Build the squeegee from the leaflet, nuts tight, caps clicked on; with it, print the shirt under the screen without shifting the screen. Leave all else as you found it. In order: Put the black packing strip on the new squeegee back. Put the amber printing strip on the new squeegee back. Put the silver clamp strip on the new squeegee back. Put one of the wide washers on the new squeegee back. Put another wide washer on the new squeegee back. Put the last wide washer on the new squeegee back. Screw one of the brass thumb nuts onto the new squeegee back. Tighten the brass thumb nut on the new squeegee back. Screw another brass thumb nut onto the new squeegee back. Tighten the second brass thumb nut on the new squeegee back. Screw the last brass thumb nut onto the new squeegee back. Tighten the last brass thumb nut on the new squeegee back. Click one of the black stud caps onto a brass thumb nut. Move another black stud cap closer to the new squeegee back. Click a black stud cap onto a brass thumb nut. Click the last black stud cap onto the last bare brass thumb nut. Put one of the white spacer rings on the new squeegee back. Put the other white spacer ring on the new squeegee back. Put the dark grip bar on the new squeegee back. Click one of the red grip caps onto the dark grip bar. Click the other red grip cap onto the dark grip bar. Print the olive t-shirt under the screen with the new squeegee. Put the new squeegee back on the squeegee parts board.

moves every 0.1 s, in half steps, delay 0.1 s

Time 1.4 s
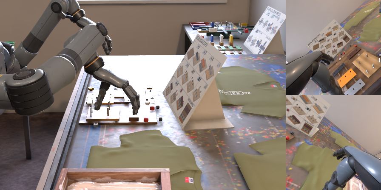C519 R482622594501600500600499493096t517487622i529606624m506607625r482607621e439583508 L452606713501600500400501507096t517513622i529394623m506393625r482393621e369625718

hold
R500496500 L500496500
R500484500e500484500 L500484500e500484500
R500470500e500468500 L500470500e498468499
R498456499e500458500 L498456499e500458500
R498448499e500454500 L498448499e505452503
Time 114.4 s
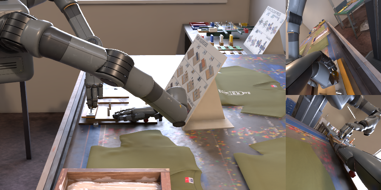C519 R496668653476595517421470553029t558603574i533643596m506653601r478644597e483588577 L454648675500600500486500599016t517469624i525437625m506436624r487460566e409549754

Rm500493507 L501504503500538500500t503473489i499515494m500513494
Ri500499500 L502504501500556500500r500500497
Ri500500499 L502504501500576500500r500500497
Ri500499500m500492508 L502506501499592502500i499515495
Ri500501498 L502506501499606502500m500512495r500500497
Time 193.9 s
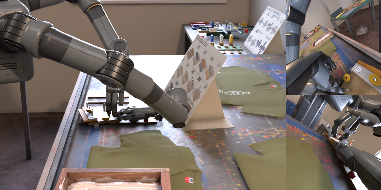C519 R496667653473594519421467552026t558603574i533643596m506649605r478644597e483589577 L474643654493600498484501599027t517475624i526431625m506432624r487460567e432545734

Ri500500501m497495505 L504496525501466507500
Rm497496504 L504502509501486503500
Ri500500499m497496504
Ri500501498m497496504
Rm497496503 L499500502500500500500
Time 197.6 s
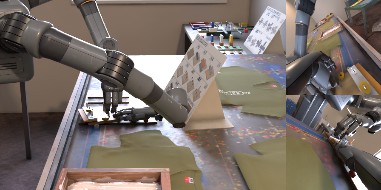C519 R496668653474595519421468552028t558603574i533643596m506652602r478644597e483589577 L471645656492600499468498595027t517475623i526431625m506432624r487460567e430542735

Rm497499501
Rm497499501
Rm497499501 Lt500501500
Rm497499501
Rm497499501
Rm497499502 L499500502t500502500
Rm497499502 L504494502
Rm497499502 L509488505497500501500
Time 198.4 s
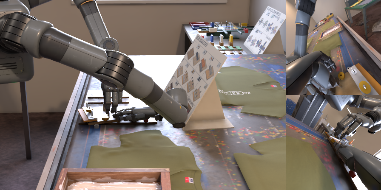C519 R496668653474595519421468552028t558603574i533643596m506653601r478644597e483589577 L471645656492600499468498595027t517475624i526431625m506432624r487460567e430542735

Rm497496504 L515486506t499500500
Rm497495505 L517490507496500503500
Rm497496503 L515496506t500499500
Rm497500500 L511500504499500502500
Rm497500500 L506502501
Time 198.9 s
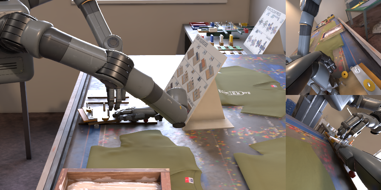C519 R496668653474595519421468552028t558603574i533643596m506652602r478644597e483589577 L474643657491600497468500595028t517476624i526431625m506432624r487460567e429543736

Rm497500500
Rm497499501
Rm497499501
Rm497499501
Rm497499501
Rm497499502
Rm497499502
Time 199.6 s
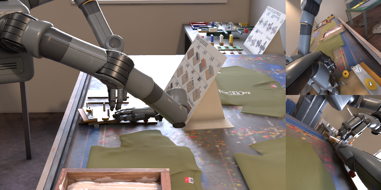C519 R496668653474595518421468552029t558603574i533643596m506654601r478644597e483589577 L475643657490599497468500595027t517475624i526431625m506432624r487460567e430543736

Rm497498502
Rm497497503
Rm497497502
Rm497499501 L496504500
Rm497499501 L492508498
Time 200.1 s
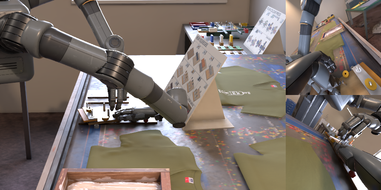C519 R496668653474595519421468552028t558603574i533643596m506653601r478644597e483589577 L475643657491599497468500595027t517475624i526431625m506432624r487460567e430543736

Rm497498502 L482518495
Rm497498502 L473526492
Rm497499502 L471528491
Rm497498502 L470540492
Rm497499501 L473548494
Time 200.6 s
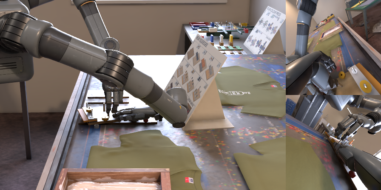C519 R496668653475595518421469552028t558603574i533643596m506653602r478644597e483588577 L471645656492600498468499595028t510476622i526431625m506432624r487460567e430543735

Rm497499501 L477556496t507499501
Rm497499501 L478558499t509498502
Rm497499501 L506502501500500500500t511497502
Rm497499501 Lt513497503
Rm497499502 Lt510499502
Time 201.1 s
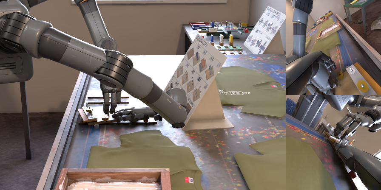C519 R496668653474595519421468552029t558603574i533643596m506653600r478644597e483589577 L471646655493600502468495595026t517474623i526431625m506432624r487460567e431540732

Rm497498502 Lt501501500
Rm497498503 L497496501t498502500
Rm497498502 Lt496502499
Rm497499502
Rm497499500
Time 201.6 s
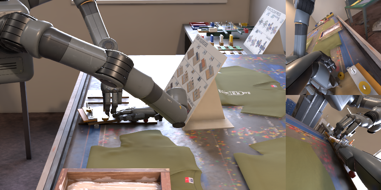C519 R496668653474595519421468552028t558603574i533643596m506653602r478644597e483589577 L471646655493600500468498595027t518475623i526431625m506432624r487460567e430542734

Rm497499501
Rm497495505
Rm497499500 Lt499501501
Rm497500499 Lt499501501
Rm497501498
Rm497501497 L499498502500498500500
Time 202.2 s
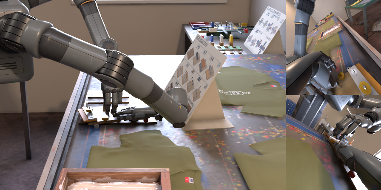C519 R496668653474595519421468552027t558603574i533643596m506651604r478644597e483589577 L471646655493600500468498595026t517474624i526431625m506432624r487460567e430542734

Rm497500497 L497494501501494498500t499502500
Rm497500497 L488494500501478494500
Rm497500497 L478498499502462488500
Rm497500496 L479508500501468489500t501500500
Rm497501495 L488520500501484494500
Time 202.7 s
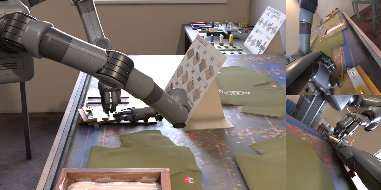C519 R496668653474595519421468552028t558603574i533643596m506652603r478644597e483589577 L468645655499600500451499587028t516476624i526431625m506432624r487460567e428538735

Rm497502494 L497526501
Rm497503493 L501526498t500499500
Rm497503492 L501522498
Rm497503492 L500520500
Rm497501495 L497516501
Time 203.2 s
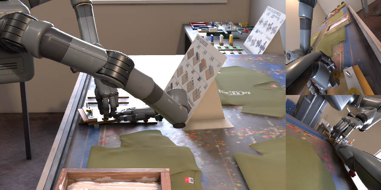C519 R496668653474595518421468552029t558603574i533643596m506655600r478644597e483589577 L468651655500600500447500585027t517475624i526431625m506432624r487460567e430543735

Rm499500499 L500510500t500497500i500502500m500502500
Rm500499501 L500506500t500494500i500505500m500505500
Rm500497504
Rm500496504 Lt500495500i500505500m500505500
Rm500500499 Lt500499500i500501500m500501500
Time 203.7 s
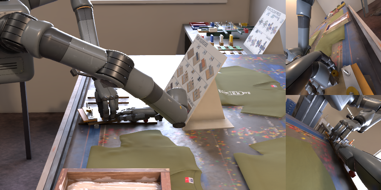C519 R496668653474595519421468552028t558603574i533643596m506653602r478644597e483588577 L467653655500600500447500585019t517471624i525435625m506435625r487460567e431544735

Rm500498501 Lt500494498i500503499m500502499r500500499
Rm500500499 Lt501487496i500505498m500505498r500500497
Lt502483495i499507498m500507497
Rm500499501 Lt502485495r500500497
Rm500500499 Li499508498m500508497r500500497
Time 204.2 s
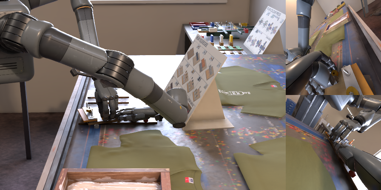C519 R496668653474595518421468552028t558603574i533643596m506653600r478644597e483589577 L467653655500600500447500585016t517468623i525436624m506436625r487460564e431544735

Rm500501500 Lr500500497
Lr500500497
Rm500499502
Lr500499497
Rm500499500 L500498500
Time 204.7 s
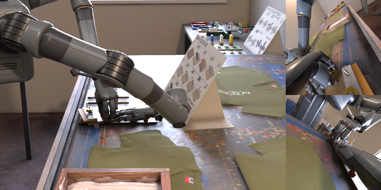C519 R496668653474595518421469552029t558603574i533643596m506654600r478644597e483589577 L467653655500600500447500585016t517468623i525436625m506436624r487460560e431544735

Rm500499501 L500494500
L500486500r500499498
Rm500499502 L500476500
L498466499
L497460501500504500500
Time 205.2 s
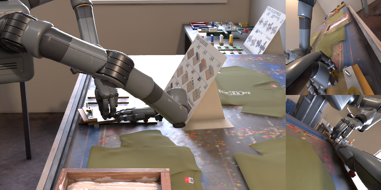C519 R496668653474595518421468552029t558603574i533643596m506654601r478644597e483589577 L467650655500600500447500585016t517468623i525436625m506436624r487458557e429540735

Rm500499501 L490462501500518500500
Rm500498502 L480466498500536500500
Rm500499501 L469476499499558502500
Rm500499501 L459488500499574502500
Rm500499501 L459496500499576502500
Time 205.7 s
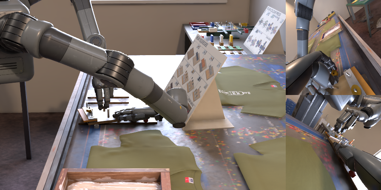C519 R496668653474595519421468552028t558603574i533643596m506653601r478644597e483589577 L462641655500600500478500597016t517468623i525436625m506436624r487458556e426538738

L466500499499566502500
L478502499500544500500
Rm500498502 L488502498500522500500
L494500499499508502500
hold
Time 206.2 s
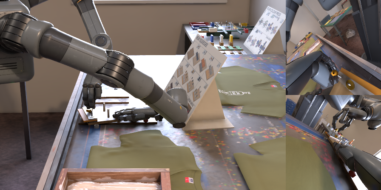C519 R496668653474595519421468552028t558603574i533643596m506653601r478644597e483589577 L455641655501600500520500598016t517468623i525436625m506436624r487458556e427541737

hold
hold
hold
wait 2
L502504501
L502508501497500501500
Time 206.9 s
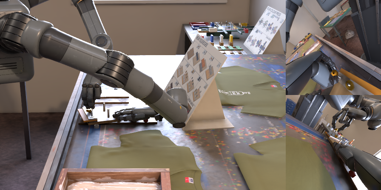C519 R496668653474595518421468552028t558603574i533643596m506653601r478644597e483589577 L455642655500600500520500598016t517468623i525436625m506436624r487458556e427541738

L502508501496500503500
L502508501496500503500
hold
hold
hold
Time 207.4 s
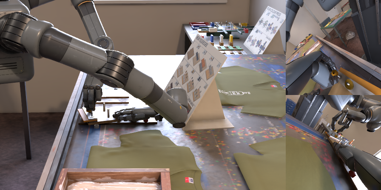C519 R496668653474595518421468552028t558603574i533643596m506653601r478644597e483589577 L456643655499600497520503598016t517468623i525436625m506436624r487458556e427544738

Rm500498502
hold
Rm500498503
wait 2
L499502502
Rm500499501
L499504502
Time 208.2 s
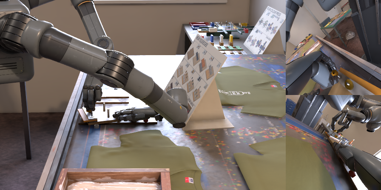C519 R496668653474595519421468552028t558603574i533643596m506653602r478644597e483589577 L456643656498600497520503598016t517468623i525436625m506436624r487458556e427544739

L500506500498500499500
L500506500
Rm500498502 L500504500
L500502500
hold
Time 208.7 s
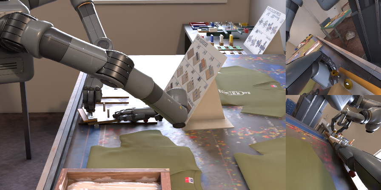C519 R496668653474595519421468552028t558603574i533643596m506653601r478644597e483589577 L456645656499600496520504598016t517468623i525436625m506436624r487458556e427545739

hold
L500506500t502483495i499510497m500510496r500499500
L500514500t504471489i499516494m500516492r500499501
L500518500t505465484i498520492m500519490
L499516502500502500500t505464483
L499510502500510500500r500500499
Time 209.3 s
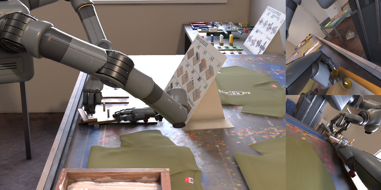C519 R496668653474595519421468552028t558603574i533643596m506653601r478644597e483589577 L456648656499600496520504598014t517468623i525437624m506437624r486457557e428548739

L500504500500520500500
L503502499500538500500
L503500499500556500500
L503502499500576500500t506466484
L503504499502592501500
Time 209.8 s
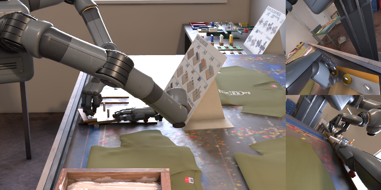C519 R496668653474595518421468552028t558603574i533643596m506653601r478644597e483589577 L456649656498600497552504585014t516467623i525437624m506437624r486457556e435551731

L504502497502606501500t506467485m500517492
L504502497502616501500
L502502496500620500500
L502502496500620500500
L501502498503620499500
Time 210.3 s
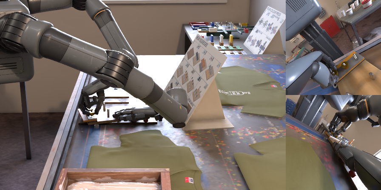C519 R496668653474595519421468552028t558603574i533643596m506653601r478644597e483589577 L456649655497600500600503500014t517467623i525437624m506437624r486457556e446552707

L501502498503620499500
L501502498503620499500e504466418
L501502498503620499500
L501502498500618500500
L500500500500620500500
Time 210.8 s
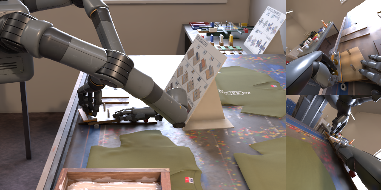C519 R496668653474595519421468552028t558603574i533643596m506653601r478644597e483589577 L456649655500600504545503411014t517467623i525437624m506437624r486457556e446544688

L500500500501620498500
L499502502503620499500e487460486
L500500500502618501500
L500500500500612500500t504475490i499514495m500513494
L499498502500592500500t501491498i500505499m500505499
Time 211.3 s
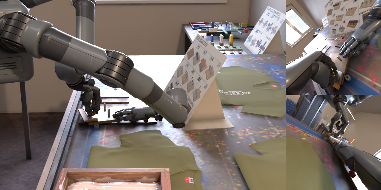C519 R496668653474595519421468552028t558603574i533643596m506653601r478644597e483589577 L456649655504600502439504421014t517467623i525437624m506437624r486457556e442531684

L497496501501564498500t500501500i500499500m500499500e490476518
L500496500501534498500t500501500i500499500m500499500
L500498500500512500500t500501499i500499499m500499499
L500498500t500501499i500498499m500499499
Rm500499502 Lt500502500i500497500m500497500
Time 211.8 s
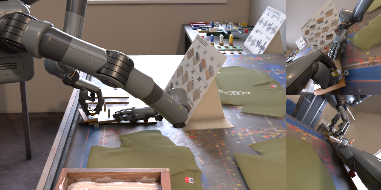C519 R496668653474595519421468552028t558603574i533643596m506653601r478644597e483589577 L456649655504600500413504452019t517471623i525435624m506435624r486457556e440528687

Lm500498500
Li500500501
Rm500496504 L500498500500488500500t500502500i500501500r500501504
Rm500495505 L500496500498470499500i500501500r500501505
Rm500496504 L500494500497444501500r500501505
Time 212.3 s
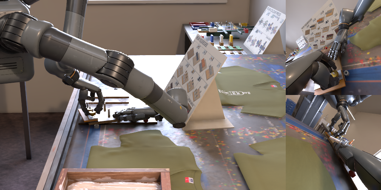C519 R496668653474595519421468552028t558603574i533643596m506653602r478644597e483589577 L456648655505600501416504446024t517473623i525433625m506433624r487458558e441529687

Rm499500500 L499492502497416501500r500501505
L500492500496400500500r500501505
L500492500496394500500i500499500r500501504
Rm499500500 L502492501496392503500
L500496500496392503500r500500501
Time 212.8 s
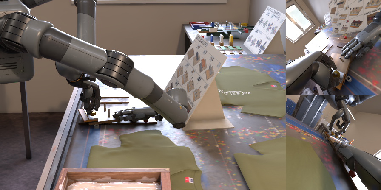C519 R496668653474595519421468552029t558603574i533643596m506653601r478644597e483589577 L455646655504600500484501401025t517474623i525433625m506433624r487460566e445539691

L499500502497394501500r500500501
L501500503497394501500
L501500503497392501500
L501502503496392500500
Rm500499500 L499502502496394500500
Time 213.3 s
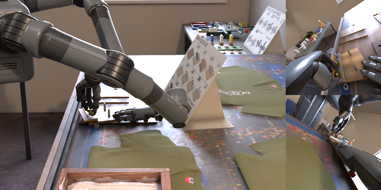C519 R496668653474595518421468552029t558603574i533643596m506654601r478644597e483589577 L455645655502600501575499433025t517474623i525432625m506433624r487460567e446550702

L499500502497394501500e486518567
Rm500499501 L501500503497394501500
Rm500498502 L501502503497394501500
L499502502497394501500
L499500502497394501500
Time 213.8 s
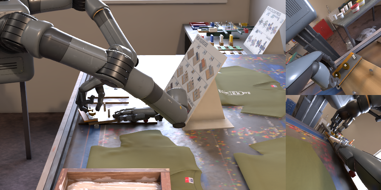C519 R496668653474595518421468552028t558603574i533643596m506653601r478644597e483588577 L456645655501600501596499527025t517474623i525432625m506432624r487460567e440554723

Rm500498503 L499500502498394499500
L499500502500394500500e447484571
L499500502498406499500
Rm500499502 L497500501498430499500
L498500499498458499500
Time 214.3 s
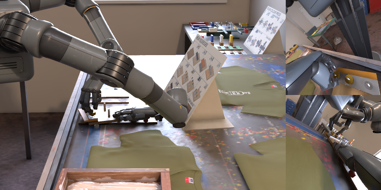C519 R496668653474595519421468552028t558603574i533643596m506653602r478644597e483588577 L456645656500600500536500593025t517474623i525432625m506432624r487460567e429551739

Rm500499501
Rm500499500
hold
Rm500499501
Rm500498502 L497500501500500500500
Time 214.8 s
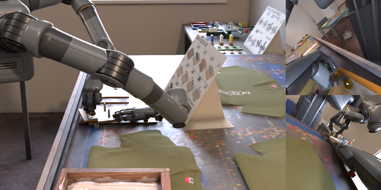C519 R496668653474595518421468552028t558603574i533643596m506653601r478644597e483588577 L456645655500600500525500597025t517474623i525432625m506432624r487460567e428551740

hold
L500500500
Rm500498503
Rm500497503 L502506501t500496500i500504500m500504500
Rm500498503 L502516501
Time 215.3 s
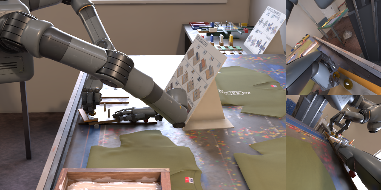C519 R496668653474595519421468552028t558603574i533643596m506653601r478644597e483588577 L456646655500600500525500597024t517473623i525433625m506433624r487460567e428551740

L502518501i500505500
L500512500t500497500i500505500
L499504502500506500500t500502500i500502500m500499500
Rm500499501 L501500503500514500500t501491498i500504499m500504499r500500499
L502502501500528500500t502482494i499507497m500508497r500500497
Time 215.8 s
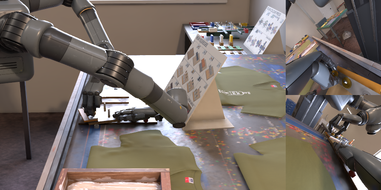C519 R496668653474595519421468552028t558603574i533643596m506653602r478644597e483588577 L456648656500600500529500596018t517471623i525437625m506435624r487460567e429553740

L502502501500546500500t502481494i499509497m500509497
Rm500498502 L500502500500566500500i499510497m500510497r500500497
L501504498500584500500t501480493i499512496m500511496r500500497
L501502498501600498500t501478492i499513496m500512495r500500497
L501502498503612499500t502475490i499513495m500513494r500500497e553502413
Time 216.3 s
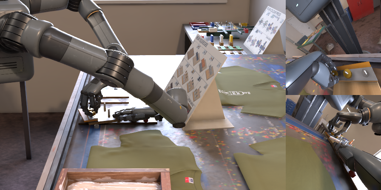C519 R496668653474595519421468552028t558603574i533643596m506653601r478644597e483588577 L456649656501600500582500557015t517469623i525438624m506437624r487460562e438557728

L501502498502616501500r500500497
L501502498502618501500m500512495
L501500498503620499500r500499497e530480405
L499500497501620498500
L499500497501622498500
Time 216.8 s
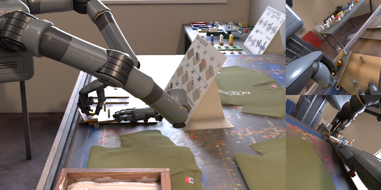C519 R496668653474595519421468552028t558603574i533643596m506653601r478644597e483589577 L457649656501600500589499454014t517469623i525439624m506437624r487459557e446554705

L498500499503620499500r500499499
L498500499503620499500
L498500499502620501500
L500500500500622500500e490444465
L499500502501620498500
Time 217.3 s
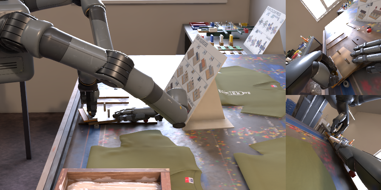C519 R496668653474595519421468552028t558603574i533643596m506653601r478644597e483588577 L457649655501600500497500400014t517469623i525439624m506437624r486458556e446543692

L499500502501620498500
L499500502500618500500
L501498503500604500500t501487496i500506498m500506498
L499496502500580500500t500499500i500500501m500501500e486470525
L499496502500540500500t500501500i500499500m500499500e496496532
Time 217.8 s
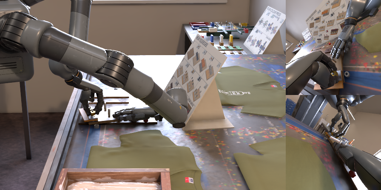C519 R496668653474595519421468552028t558603574i533643596m506653601r478644597e483589577 L456649655501600500415500447016t517470623i525438624m506436624r486458556e442530692

L500494500500492500500t500501500i500499500m500498500
L500492500500448500500t500501499i500498499m500498499
L500490500500416500500t500501500m500498500
L498490499500396500500t500501500i500498500
L498492499499390502500t500502500i500498500r500501504
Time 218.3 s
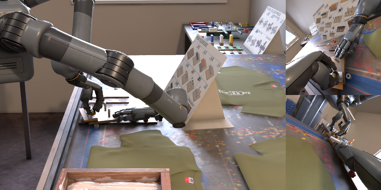C519 R496668653474595519421468552028t558603574i533643596m506653601r478644597e483588577 L456646655501600500451500413021t517472623i525435624m506434624r486458556e444537694

L500494500499390502500i500498500r500502506
L500498500500392500500t500501500m500499500r500502508
L500500500500392500500i500498501
L499500502499392502500r500500504
L499500502497392501500
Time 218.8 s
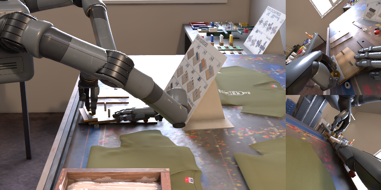C519 R496668653474595519421468552028t558603574i533643596m506653601r478644597e483588577 L456645655501600500548500412025t517474623i525432625m506433624r487460565e447550699

L499502502500390500500
L502502501500390500500r500500501e491526554
L502500501500392500500
L499500502500392500500
L499502502498392499500
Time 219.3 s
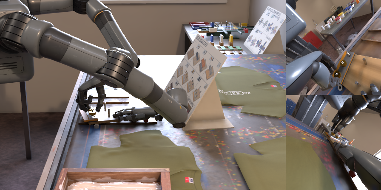C519 R496668653474595519421468552028t558603574i533643596m506653601r478644597e483588577 L456646655500600501600500495025t517474623i525432625m506433624r487460567e444557715

L499502502498392499500
L499500502498392499500
L499500502498392499500
L499500502498392499500
L497500501498406499500
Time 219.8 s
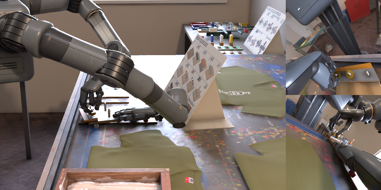C519 R496668653474595519421468552028t558603574i533643596m506653601r478644597e483589577 L456646656500600501557500582025t517474623i525432625m506433624r487460567e432557737

L498500499498430499500e464476537
L498498499499458497500
hold
Rm499499501 L498500499500496500500
hold
